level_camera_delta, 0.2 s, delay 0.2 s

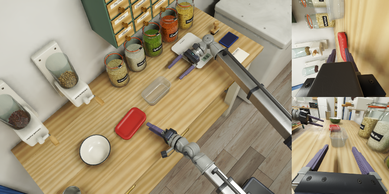R 50 1205 797, -76 25 -60, -62 0 78, 80. L -88 1209 489, -75 27 60, 21 96 -17, 29. Camera 1262, -8 88 47, 100 9 0

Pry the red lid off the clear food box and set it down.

R500500500500500500500 L526465479511500514550
